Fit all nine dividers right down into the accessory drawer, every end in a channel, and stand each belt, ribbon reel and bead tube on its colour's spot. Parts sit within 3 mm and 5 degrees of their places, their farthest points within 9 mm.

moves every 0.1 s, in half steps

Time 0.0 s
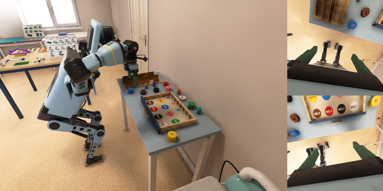C533 R484613465500600501537500407110e422573419 L432610561499600500538501407110e403580628

hold
R500502500 L500502500
Re500494498 Le500496502
Re500488496 Le500490504
Re502482494 Le500486504
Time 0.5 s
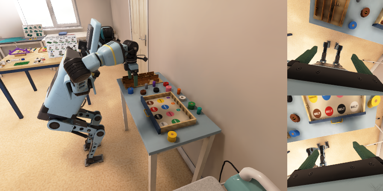C533 R484613465500600501537500407110e422572419 L432610561500600500538500407110e403579629

Re502480494 Le500484506
Re502476494 L502502500e500480506
Re504474492 Le500480506
Re504472492 Le500478508
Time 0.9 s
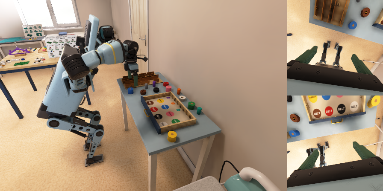C533 R484613465500600501537500407110e423567417 L432610561499600500538501407110e403575630

Re504472494 Le500478506
R502500502e504474494 Le500480506
Re504478496 L500500500e500482504
Re502482496 Le498484504
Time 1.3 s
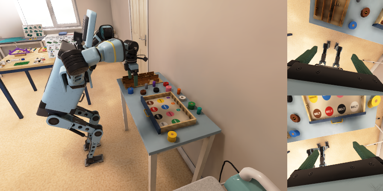C533 R484613465500600501537500407110e423561416 L432610561499600500538501407110e403570631

Re500486496 L500498500e500488502
R500498500 Le500492500
hold
L500500500
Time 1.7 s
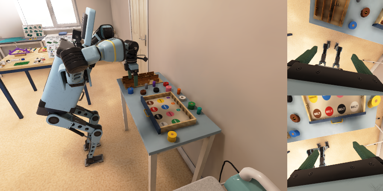C533 R484613465500600501537500407110e424559415 L432610561499600500538501407110e403569631

hold
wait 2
B500500501
B501499507
B501497517
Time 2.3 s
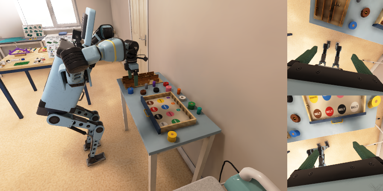C533 R485613466500600501537500407110e425559416 L432610562499600500538500408110e402569632

B502495528
B503493538
B505492547
B505491556
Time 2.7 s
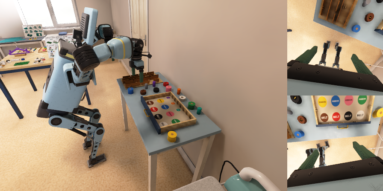C533 R492613478500600501547500412110e438559423 L429610568499600500548500412110e393569635

B506490563
B506489570
B507488574
B507487577
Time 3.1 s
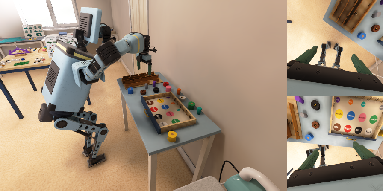C533 R503613506500600500564500423110e461559440 L423610581499600500565500424110e373569638

B508487579
B508487580
R500500500 B507487579
B507488575
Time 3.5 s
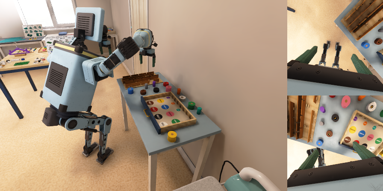C533 R508613539500600500581500441110e483559465 L413610593499600500581500442110e351569637

B507488572
B506489567
B505490560
B505492552
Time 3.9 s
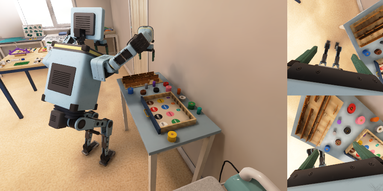C533 R506613568500600500591500458110e497559490 L402610601499600500591500459110e332569632

B504493544
B503494534
B502496524
B501498513
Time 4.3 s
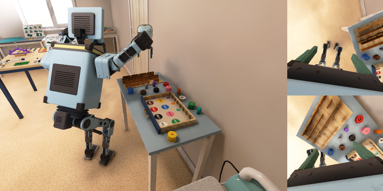C533 R503613583500600500595500469110e502559505 L395610605499600500595500469110e323569628

hold
hold
hold
hold
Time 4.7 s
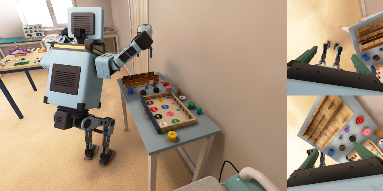C533 R503613584500600500595500469110e502559506 L395610605499600500595500470110e322569627

hold
R494510508500504500460
R486520516500512500460
R476536528500520500460
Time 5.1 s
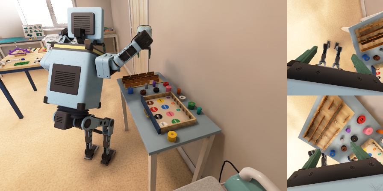C533 R501616586500600500593500463087e502558507 L395610605499600500595501470110e322569627

R469550539500526500460
R463560545500532500460
R459564549500534500460e495492562
R457564551502534500472e503506566
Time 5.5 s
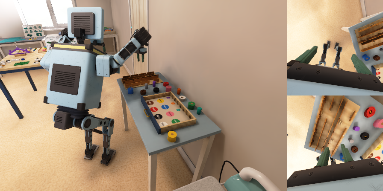C533 R492629596500600500582500443030e500555519 L395610605499600500595501470110e322569627

R459566551502536500500e511522566
R461566551502536500500e513532568
R461566551502534500500e509532570
R459562551502534500500e509538570
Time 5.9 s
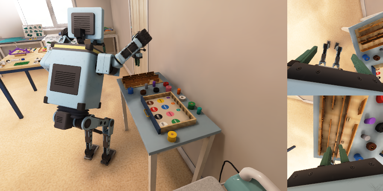C533 R484642605500600500567500426023e502560534 L395610605499600500595501470110e322569627

R459564551502536500500e511548570
R461566551502536500500e509554570
R461568549502534500500e505558570
R465572545502530500500e505566564
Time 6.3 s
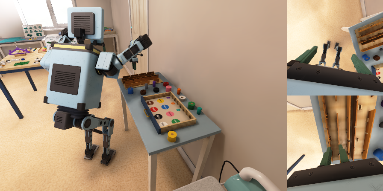C533 R475656616500600500545500411023e503571550 L395610605499600500595501470110e322569627

R471572538500526500500e505570556
R482558524500518500500e507556534
R492540512502508500500e506536516
R498520502
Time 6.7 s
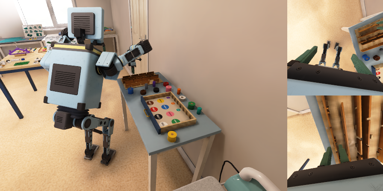C533 R470670621500600500533500406023e504583558 L395610605499600500595501470110e322569627

R500508500
R500502500500500500500
hold
hold
hold
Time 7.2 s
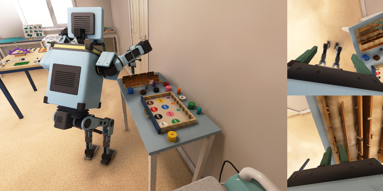C533 R470670621500600500533500406023e504584558 L395610605499600500595501470110e322569627

R500508500
R498516500
R496524500
R496526500
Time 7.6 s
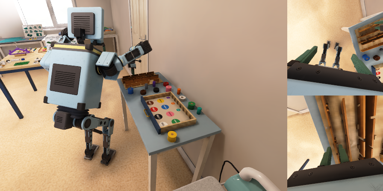C533 R470674621500600500533500406023e504585560 L395610605499600500595501470110e322569627

R498524500
R500518500
R500512500
R500506500e506514498
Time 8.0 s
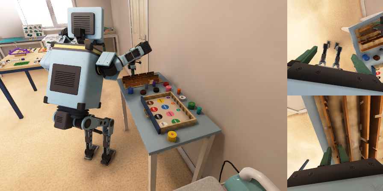C533 R469678621500600500533500406023e503587561 L395610605499600500595500470110e322569627

hold
hold
hold
R500500500500500500476
hold
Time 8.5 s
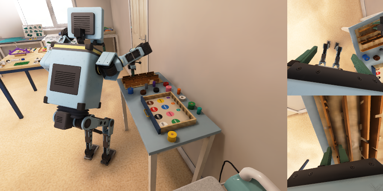C533 R469678621500600500533500406015e504588561 L395610605499600500595500470110e322569627

hold
hold
hold
hold
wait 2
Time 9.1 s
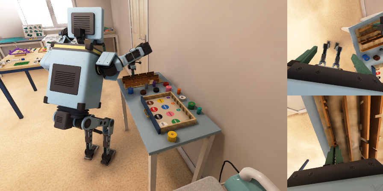C533 R469678621500600500533500406004e504588561 L395610605499600500595501470110e322569627

R500484500
R500464500
R500438498
R504420494502498500500
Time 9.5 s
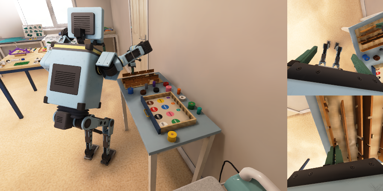C533 R470668621500600501533501406004e504585558 L395610605499600500595500470110e322569627

R516420472500492500500
R529434448500484500500
R541456425500480500500
R551474413498476500500e542520401
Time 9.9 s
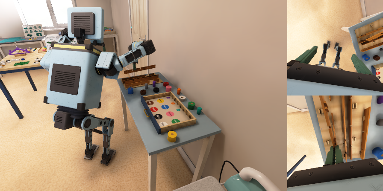C533 R477655609500600501544501410004e510580544 L395610605499600500595500470110e322569627

R553486409498474500500e540536395
R555492407498474498500
R553498407498474498500
R553500407500474500500
